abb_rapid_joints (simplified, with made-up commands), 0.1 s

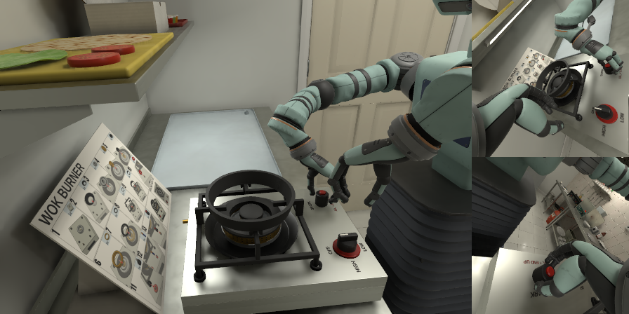R joints 89 14 -63 58 145 -103 -46, 458 101 110, 0 1 -100, -74 67 0, 36, tips 13 15 104, 20 63 105, 5 64 106. L joints 95 96 -75 108 127 -66 16, 497 310 256, 0 0 -100, -82 57 0, 22, tips 13 -22 104, 20 -56 105, 5 -56 105. Torso joints 239. Base. Camera 721 668 537, -8 -88 -47, -99 12 -4
T_ROB_R: MoveAbsJ [89.2,14.0,-63.2,58.3,145.3,-102.9,-46.3], v10, fine, tool0;
T_ROB_R: g_MoveTo 36.3;
T_ROB_R: Set_thumb [13.2,14.8,104.4];
T_ROB_R: Set_index [20.2,63.5,105.3];
T_ROB_R: Set_middle [5.4,63.8,105.5];
T_ROB_L: MoveAbsJ [94.8,96.2,-74.7,107.9,126.8,-65.9,16.2], v10, fine, tool0;
T_ROB_L: g_MoveTo 21.6;
T_ROB_L: Set_thumb [12.6,-22.1,104.5];
T_ROB_L: Set_index [19.8,-56.1,105.0];
T_ROB_L: Set_middle [5.1,-56.4,105.1];
Set_torso [239.1];
Set_base [0.0,0.0,0.0];

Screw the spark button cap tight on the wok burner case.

T_ROB_R: MoveAbsJ [89.3,13.9,-63.4,58.3,145.1,-102.7,-46.1], v10, fine, tool0;
T_ROB_R: g_MoveTo 27.1;
T_ROB_R: Set_thumb [12.2,20.7,104.4];
T_ROB_R: Set_index [20.2,58.5,105.3];
T_ROB_R: Set_middle [5.4,57.8,105.5];
T_ROB_L: MoveAbsJ [94.7,96.3,-74.7,107.8,126.9,-65.8,15.9], v10, fine, tool0;
T_ROB_L: g_MoveTo 21.2;
T_ROB_L: Set_thumb [12.9,-22.8,103.8];
T_ROB_L: Set_index [19.8,-56.2,105.0];
T_ROB_L: Set_middle [5.0,-56.6,105.2];
Set_base [-0.1,0.1,0.0];
